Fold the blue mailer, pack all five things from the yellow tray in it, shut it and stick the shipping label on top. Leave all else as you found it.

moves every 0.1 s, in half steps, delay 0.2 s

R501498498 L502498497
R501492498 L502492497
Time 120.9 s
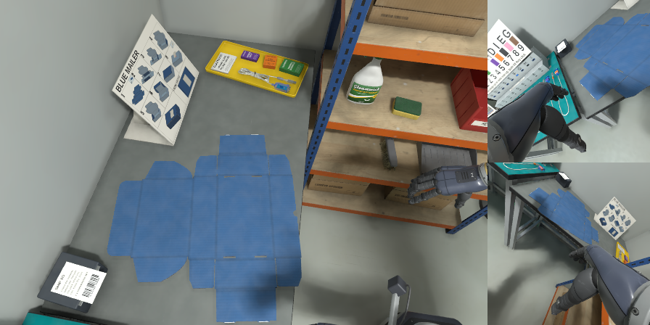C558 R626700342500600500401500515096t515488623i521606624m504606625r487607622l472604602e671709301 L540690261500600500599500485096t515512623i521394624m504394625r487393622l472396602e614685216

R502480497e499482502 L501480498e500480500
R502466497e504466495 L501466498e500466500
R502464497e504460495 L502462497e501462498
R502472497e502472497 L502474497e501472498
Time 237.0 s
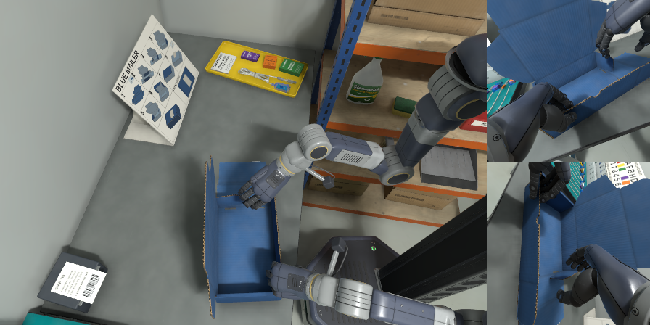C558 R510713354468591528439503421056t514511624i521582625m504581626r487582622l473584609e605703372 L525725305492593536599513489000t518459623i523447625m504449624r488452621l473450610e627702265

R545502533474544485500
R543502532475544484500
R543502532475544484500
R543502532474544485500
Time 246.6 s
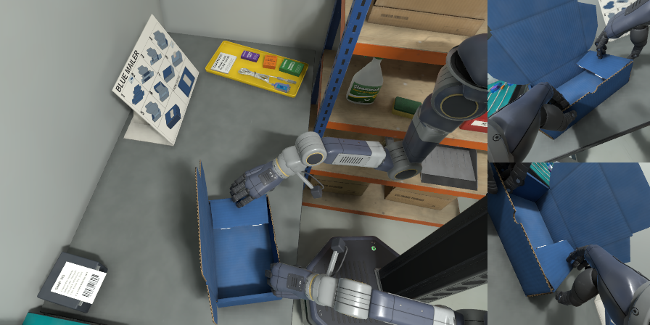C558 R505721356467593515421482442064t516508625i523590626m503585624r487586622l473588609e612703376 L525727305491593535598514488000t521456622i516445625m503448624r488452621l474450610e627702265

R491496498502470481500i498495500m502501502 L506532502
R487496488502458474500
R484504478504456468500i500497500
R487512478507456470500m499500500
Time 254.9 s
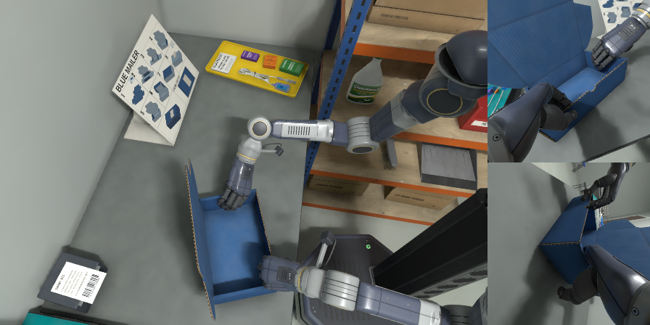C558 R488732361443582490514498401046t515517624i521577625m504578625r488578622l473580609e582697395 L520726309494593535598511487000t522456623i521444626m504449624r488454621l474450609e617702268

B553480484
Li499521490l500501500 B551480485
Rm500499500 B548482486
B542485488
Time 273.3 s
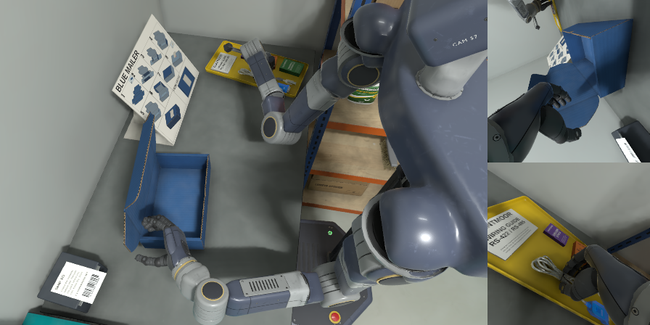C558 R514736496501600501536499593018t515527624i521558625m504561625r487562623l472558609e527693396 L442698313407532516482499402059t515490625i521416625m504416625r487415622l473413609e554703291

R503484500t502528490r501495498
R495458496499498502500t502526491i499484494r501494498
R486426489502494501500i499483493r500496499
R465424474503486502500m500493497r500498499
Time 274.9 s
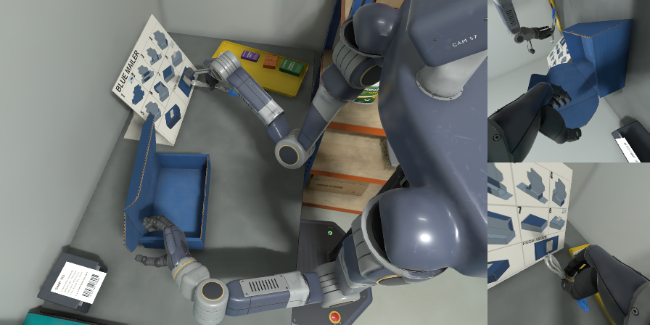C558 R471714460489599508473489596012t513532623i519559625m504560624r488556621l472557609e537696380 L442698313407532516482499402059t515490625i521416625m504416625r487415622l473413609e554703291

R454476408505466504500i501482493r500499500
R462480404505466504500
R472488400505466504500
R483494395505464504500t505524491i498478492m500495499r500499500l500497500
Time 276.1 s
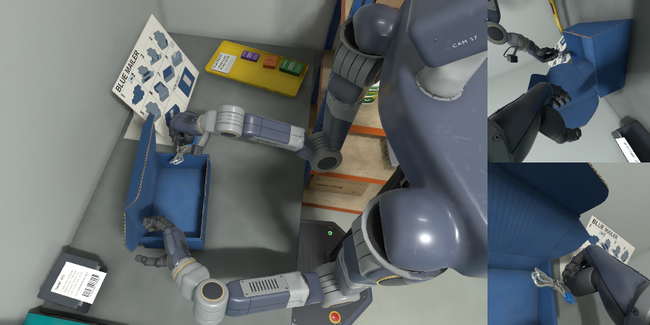C558 R452707390473596507414473544000t515543621i521550624m504552622r488553621l472554609e558702382 L442698313407532516482500402059t515490625i521416625m504416625r487415622l473413609e554703291

R492500394505468504500t502497504
R489500394505468504500t502499502m499498501
R492500424503476502500t502507498i500495498m500499499
R497500468t503518493i499489496m500495498
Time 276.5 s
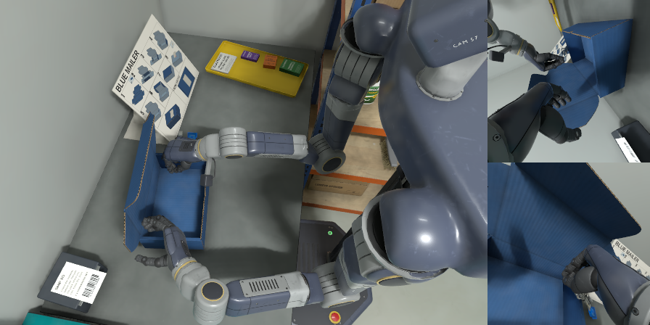C558 R450707367469595504407469520000t514541624i521552626m504552625r488551622l473553609e559701380 L442698313407532516482500402059t515490625i521416625m504416625r487415622l473413609e554703291

Rt502512496i499492497m500497499
Rt502502499i500497498m500499500
R502498501i500498499
Rt502503499
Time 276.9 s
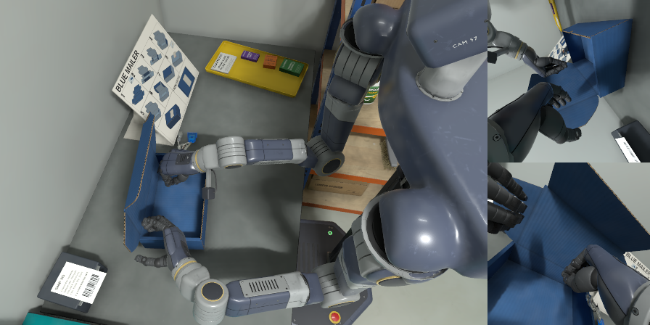C558 R449707359468595503406468513000t513543624i521550625m504551625r488551622l473553609e557701378 L442698313407532516482500402059t515490625i521416625m504416625r487415622l473413609e554703291

Ri500501500
R509486522t501500499i501505501m500504500r499504501l499504501
R519468552t501487501i501516502m500513501r499512501l498514502
R519466564495498496500t501476501i502525502m500522501r500524501l498521501
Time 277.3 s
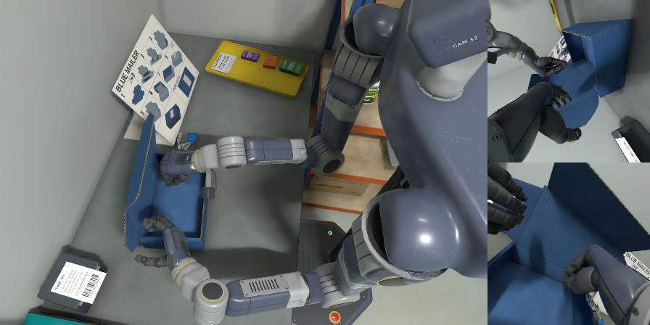C558 R449707360468595502406468513000t513541624i521549625m504551625r488551622l473553609e557701378 L442698313407532516482500402059t515490625i521416625m504416625r487415622l473413609e554703291

R512478564490494490500t501476500i500524500m500517500r501518500l501520499
R505490561484492485500i499516498m500514499r501509499l501511499
R501496558480490483500m500508500r500507499l502508499
R501498556479490482500t500499500
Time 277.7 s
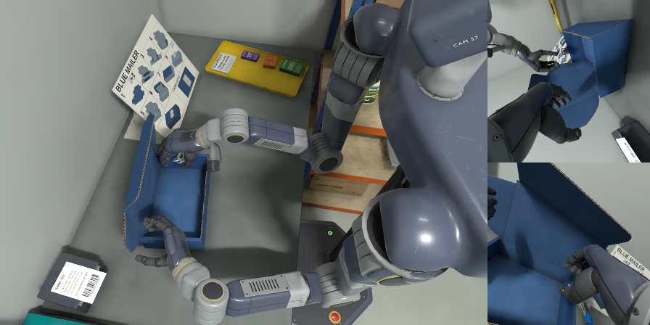C558 R452701373473596497404474512040t514518625i522574627m504572625r488573623l472576610e557701380 L442698313407532516482500402059t515490625i521416625m504416625r487415622l473413609e554703291

R501498556478490483500
R499502554478490483500
R499508554479488482500
R499520559478490486500
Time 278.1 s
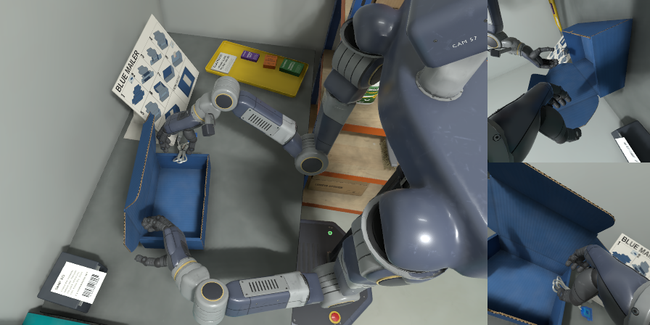C558 R452701384487597479401488507049t515515624i521579625m504578625r488579622l473581610e548699378 L442698313407532516482500402059t515490625i521416625m504416625r487415622l473413609e554703291

R498536563473494492500e460488510
R499550564471498496500
R499556562471500496500
R501542543480500497500
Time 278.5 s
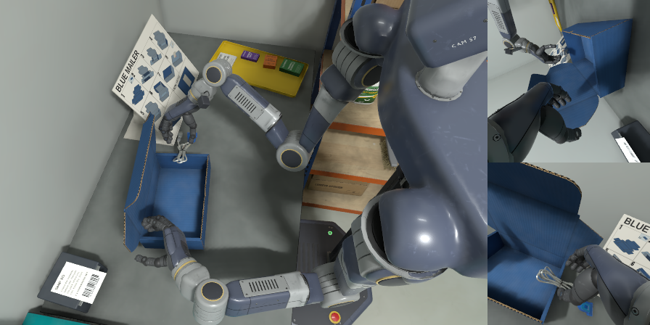C558 R452706395497593463400498502049t515515624i521579625m504578625r488579622l473581610e537696379 L442698313407532516482500402059t515490625i521416625m504416625r487415622l473413609e554703291

R502518517
hold
hold
R502508494
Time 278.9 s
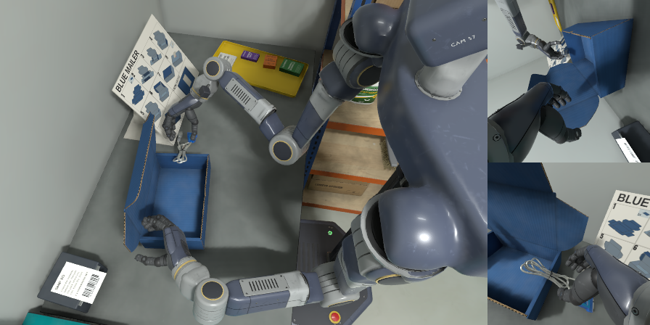C558 R452715404499586449400500502049t515515624i521579625m504578625r488579622l473581610e533695383 L442698313407532516482499402059t515490625i521416625m504416625r487415622l473413609e554703291

R501520488
R501524486
R502524487
R501522486
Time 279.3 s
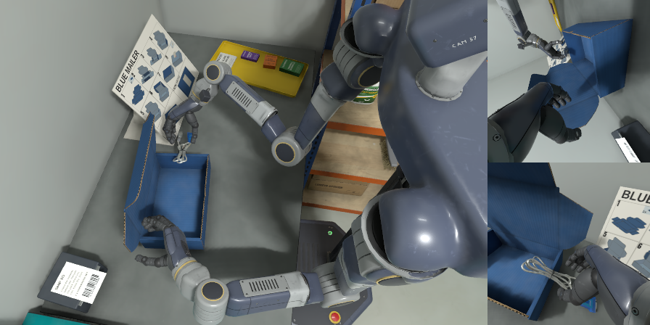C558 R452717402499586450400500502049t515515624i521579625m504578625r488579622l473581610e534695382 L442698313407532516482500402059t515490625i521416625m504416625r487415622l473413609e554703291

R502522487
R502514491
hold
R503498500
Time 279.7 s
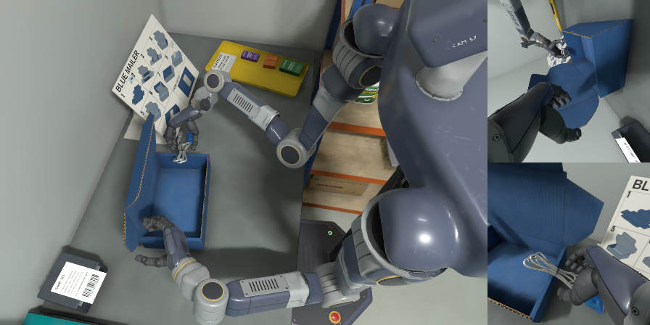C558 R452722399499586450400500502049t515515624i521579625m504578625r488579622l473581610e538697382 L442698313407532516482500402059t515490625i521416625m504416625r487415622l473413609e554703291

hold
Rt500505500i500496500m500495500r500495500l499498500
Rt500506500i500495500l499497500
Ri500495500m500495500r500494500l500497500
Rt500504500i500495500m500495500r500494500l500496500
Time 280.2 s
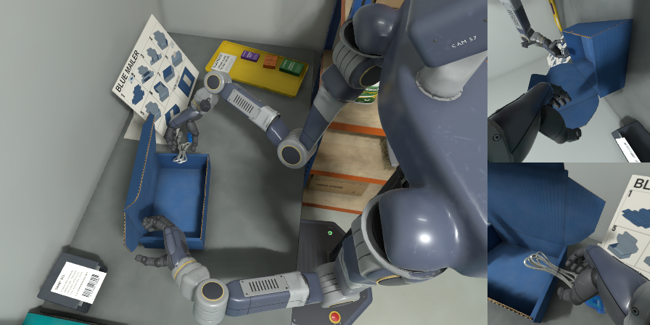C558 R452723399499586450400500502046t515516624i521578625m504577625r488578622l473581610e538697382 L442698313407532516482500402059t515490625i521416625m504416625r487415622l473413609e554703291

Rt500504500i500495500m500495500r500494500l500496500
Ri500495500m500495500r500494500l500496500
Rt500499500i500495500m500495500r500499499l500496500
Ri500495500m500494500l500496500
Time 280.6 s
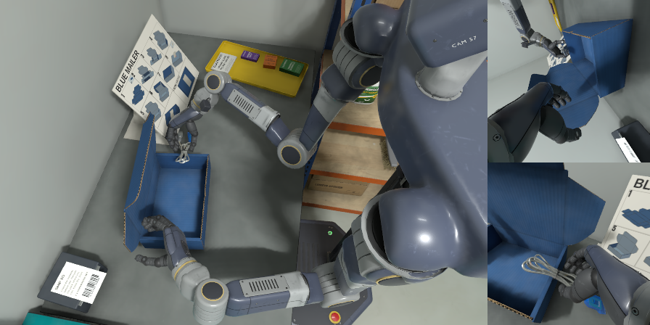C558 R452723399499586450400500502032t515522624i521570625m504569625r487570622l472575610e538697382 L442698313407532516482500402059t515490625i521416625m504416625r487415622l473413609e554703291

Ri500495500m500499500l500496500
Ri500495500l500495500
Ri500495500l500495500
Ri500495500l500494500
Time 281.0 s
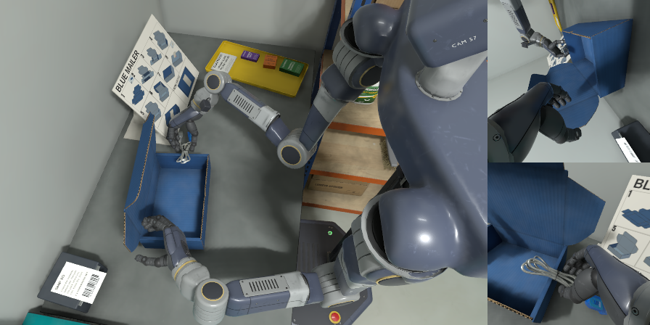C558 R452722399499586450400500502030t514520624i521564625m504566626r487569621l472570610e538697382 L442698313407532516482500402059t515490625i521416625m504416625r487415622l473413609e554703291

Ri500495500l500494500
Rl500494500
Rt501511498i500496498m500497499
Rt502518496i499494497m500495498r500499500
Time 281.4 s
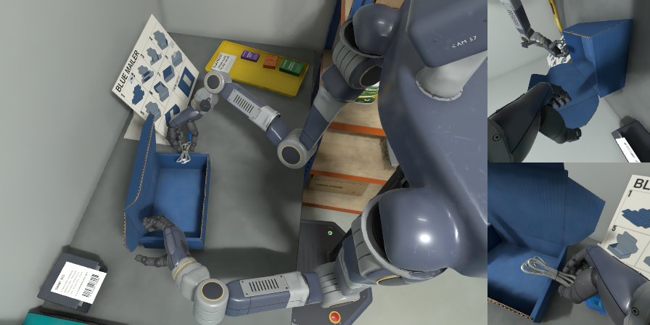C558 R452722399499586450400500502028t514520624i521559626m504567626r487569621l472562610e538697382 L442698313407532516482500402059t515490625i521416625m504416625r487415622l473413609e554703291

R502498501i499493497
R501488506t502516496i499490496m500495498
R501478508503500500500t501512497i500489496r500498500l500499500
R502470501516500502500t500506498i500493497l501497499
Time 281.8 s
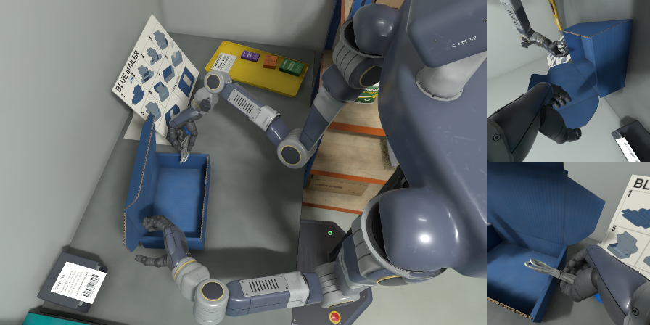C558 R452722399499586450400500502011t516533622i520555624m504563624r488568621l472560610e538697382 L442698313407532516482500402059t515490625i521416625m504416625r487415622l473413609e554703291

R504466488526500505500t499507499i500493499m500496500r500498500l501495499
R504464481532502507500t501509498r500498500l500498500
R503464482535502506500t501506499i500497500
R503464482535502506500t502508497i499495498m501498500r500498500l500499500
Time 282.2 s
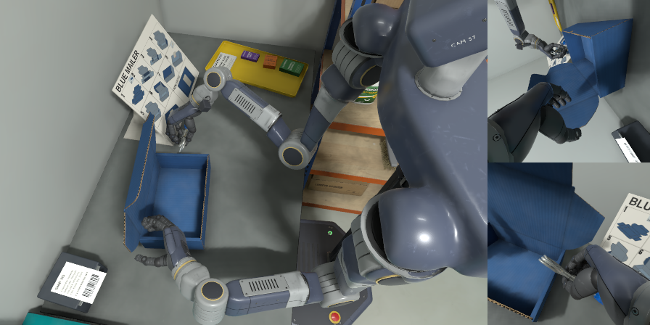C558 R452716399497593462400497502000t515539621i521549623m504559623r488566621l473556609e539697381 L442698313407532516482499402059t515490625i521416625m504416625r487415622l473413609e554703291

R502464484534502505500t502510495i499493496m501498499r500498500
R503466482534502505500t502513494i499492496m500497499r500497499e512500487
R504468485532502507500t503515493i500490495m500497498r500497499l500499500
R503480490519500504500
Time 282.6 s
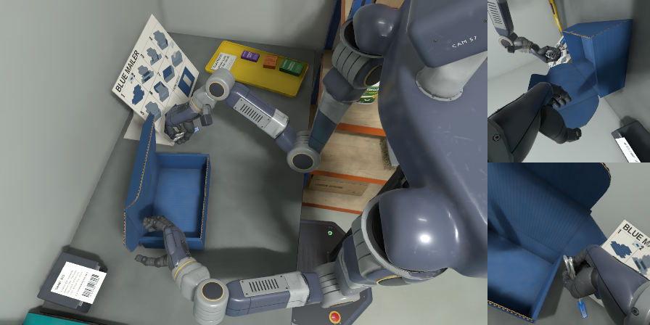C558 R452709397492599488400492503000t515541620i520550623m505557623r488564621l473555609e544699380 L442698313407532516482500402059t515490625i521416625m504416625r487415622l473413609e554703291

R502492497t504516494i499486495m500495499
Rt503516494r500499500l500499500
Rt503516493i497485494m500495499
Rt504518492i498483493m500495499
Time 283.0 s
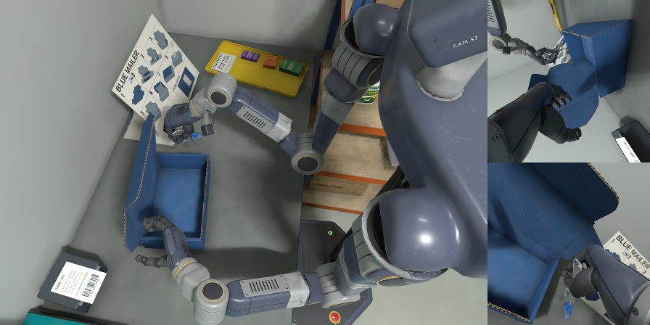C558 R452705395489599500401489502000t515544619i522550624m504554622r488561620l473555609e546699378 L442698313407532516482500402059t515490625i521416625m504416625r487415622l473413609e554703291

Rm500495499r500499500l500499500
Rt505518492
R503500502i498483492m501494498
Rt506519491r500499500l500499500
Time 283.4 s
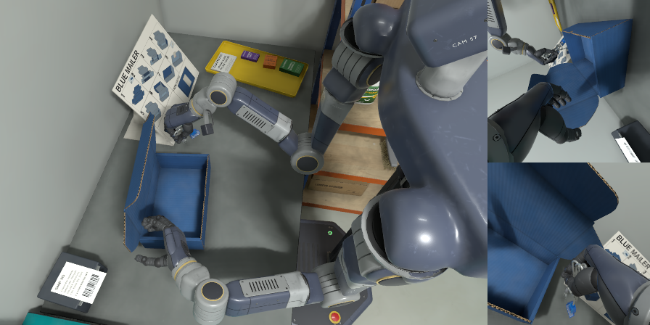C558 R452705395490599500401490502000t513545620i521548625m504551623r488560620l473553609e545699378 L442698313407532516482500402059t515490625i521416625m504416625r487415622l473413609e554703291

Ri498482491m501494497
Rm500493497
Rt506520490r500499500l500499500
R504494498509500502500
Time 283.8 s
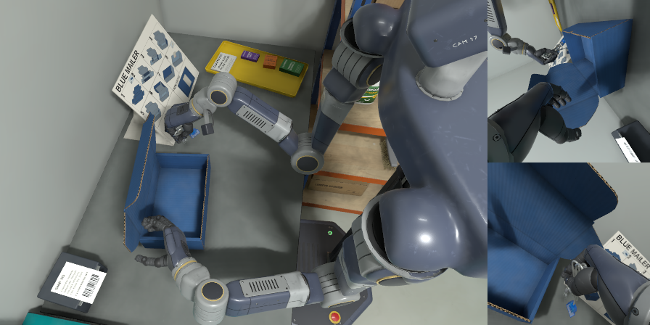C558 R452705395490599500401490502000t513545620i521548625m505551624r488559620l472552609e545699378 L442698313407532516482500402059t515490625i521416625m504416625r487415622l473413609e554703291

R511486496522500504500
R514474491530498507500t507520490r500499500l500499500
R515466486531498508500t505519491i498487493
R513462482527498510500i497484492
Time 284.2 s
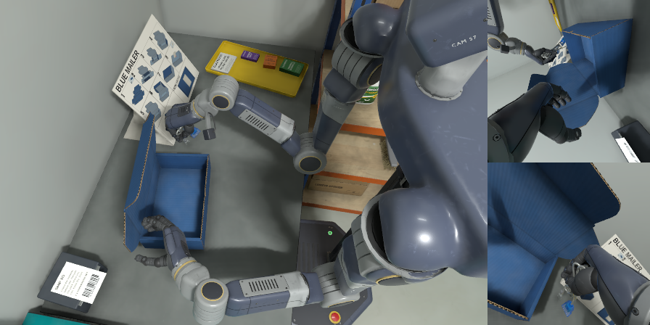C558 R453704395488599510401488500000t513546620i522547625m503550624r488558620l472552609e547699379 L442698313407532516482500402059t515490625i521416625m504416625r487415622l473413609e554703291

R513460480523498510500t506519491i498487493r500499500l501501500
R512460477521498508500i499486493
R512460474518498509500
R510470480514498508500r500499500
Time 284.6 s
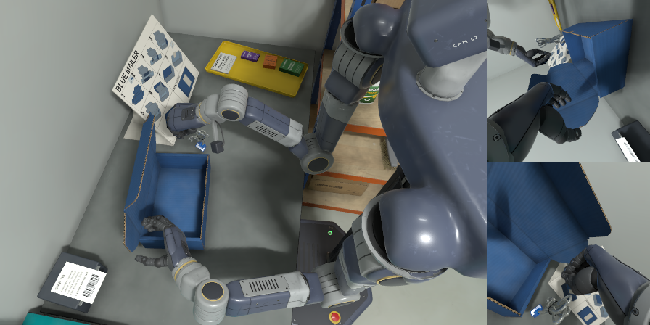C558 R455696392481594527402481496000t513546620i522547624m503550624r488558620l473551609e551700379 L442698313407532516482500402059t515490625i521416625m504416625r487415622l473413609e554703291

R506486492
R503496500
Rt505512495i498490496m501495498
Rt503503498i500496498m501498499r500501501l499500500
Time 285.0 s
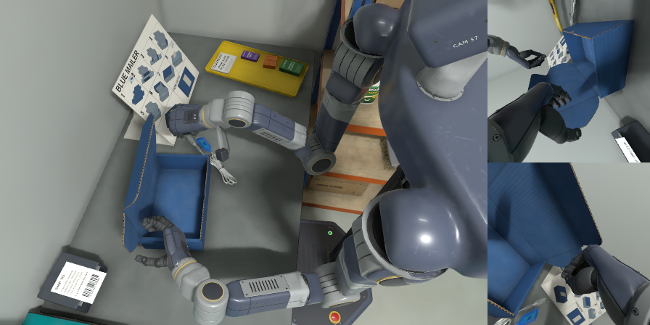C558 R457690389476590537403477493000t512547620i521547624m503550624r488556620l473552609e552700379 L442698313407532516482500402059t515490625i521416625m504416625r487415622l473413609e554703291

Rt502495501i501499500m501500500r500502501l499501500
R506506509495494496500t502492502i502503501m500504501r500505501l499504501
R511516526487486490500t501478504i501519504m499514503r499516502l497516503
R514524538482480487500t501463503i503538503m499533503r500529501l499529502
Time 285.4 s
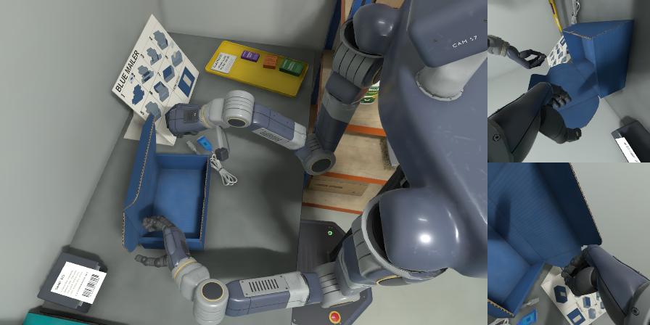C558 R457690389476590536403477492000t513543621i522549625m504551625r488558621l472553609e552700379 L442698313407532516482500402059t515490625i521416625m504416625r487415622l473413609e554703291

R516524539481478488500t500464501i501541500m500531500l500530499
R516524539481478488500t500477499i499525497l502522496
R516524539480478487500i498510497m501512498r500509499l502513496
R514524538480478487500t501498500i499505498m500507499
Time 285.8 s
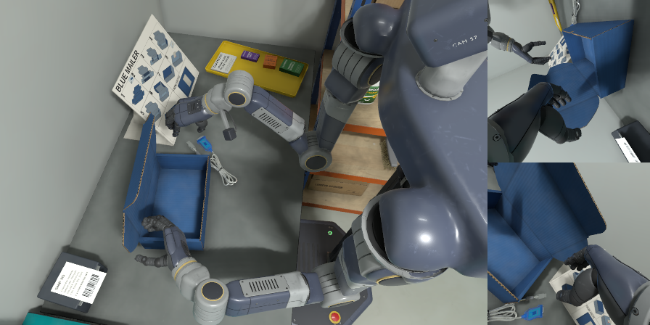C558 R459695395480595523403484482056t514510625i524582629m503580628r487584623l470581612e551700381 L442698313407532516482500402059t515490625i521416625m504416625r487415622l473413609e554703291

R514526535480478487500i499502498
R513530532482478487500m500501499e463490500
R513534530487478488500
R513540522491476488500
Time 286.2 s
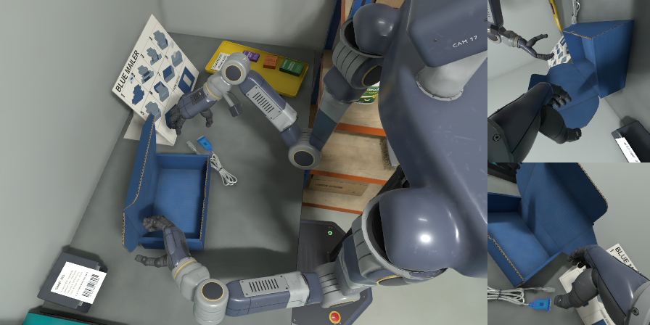C558 R463702403488599504407490466077t515501624i522592626m504592626r487592622l472594608e545699383 L442698313407532516482500402059t515490625i521416625m504416625r487415622l473413609e554703291

R512550517499472492500
R512556511504470491500
R510558507506472492500
R506564505505478494500
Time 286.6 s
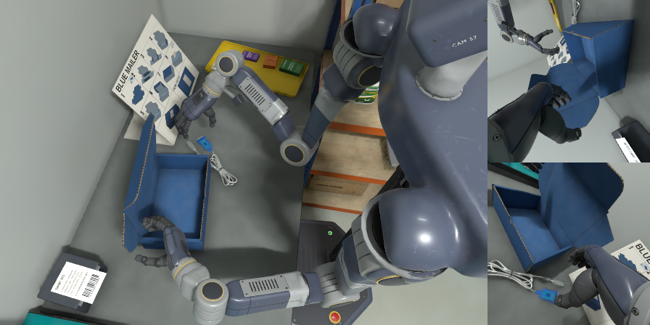C558 R465710408495600497413494451076t515501624i521592625m504592625r487593622l472594608e540698385 L442698313407532516482500402059t515490625i521416625m504416625r487415622l473413609e554703291

R506576502
R504564501
R504532501
hold
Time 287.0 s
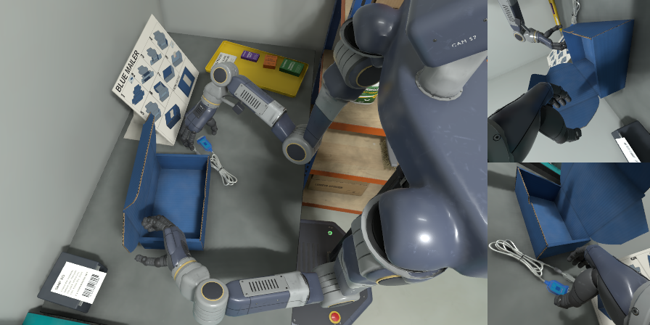C558 R467727409501600500422500438076t515501624i521592625m504592625r487593622l472594608e543699387 L442698313407532516482500402059t515490625i521416625m504416625r487415622l473413609e554703291

hold
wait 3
R501496498
hold
hold
